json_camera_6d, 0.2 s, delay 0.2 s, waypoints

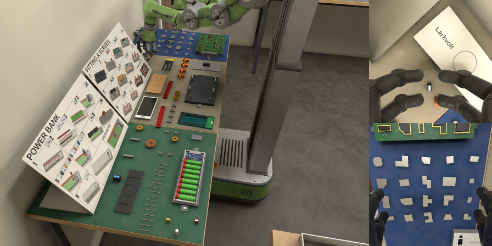R -25 -586 1706, -1 72 69, -18 68 -71, 126, tips 18 -74 147, 18 74 147, -18 74 147, -18 -74 147. L -219 -382 1620, -23 75 62, -58 -62 53, 17, tips 19 17 130, 18 -16 131, -18 -16 130, -18 16 130. Base. Camera 899, 1 -72 -69
{"right": {"position": [-0.025, -0.586, 1.706], "rotation": [0.984, 0.129, -0.120, -0.176, 0.681, -0.711], "gripper": 0.126, "thumb": [0.018, -0.074, 0.147], "index": [0.018, 0.074, 0.147], "middle": [-0.018, 0.074, 0.147], "ring": [-0.018, -0.074, 0.147]}, "left": {"position": [-0.219, -0.382, 1.620], "rotation": [-0.783, 0.239, -0.575, -0.580, -0.615, 0.534], "gripper": 0.017, "thumb": [0.019, 0.017, 0.130], "index": [0.018, -0.016, 0.131], "middle": [-0.018, -0.016, 0.130], "ring": [-0.018, 0.016, 0.130]}, "base": [0.000, 0.000, 0.000]}

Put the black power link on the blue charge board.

{"right": {"position": [-0.024, -0.586, 1.705], "rotation": [0.984, 0.130, -0.119, -0.176, 0.682, -0.710], "gripper": 0.126, "thumb": [0.018, -0.074, 0.147], "index": [0.018, 0.074, 0.147], "middle": [-0.018, 0.074, 0.147], "ring": [-0.018, -0.074, 0.147]}, "left": {"position": [-0.219, -0.376, 1.625], "rotation": [-0.791, 0.235, -0.564, -0.566, -0.629, 0.533], "gripper": 0.017, "thumb": [0.019, 0.016, 0.130], "index": [0.018, -0.016, 0.130], "middle": [-0.018, -0.016, 0.130], "ring": [-0.018, 0.016, 0.130]}, "base": [0.000, -0.001, 0.000]}
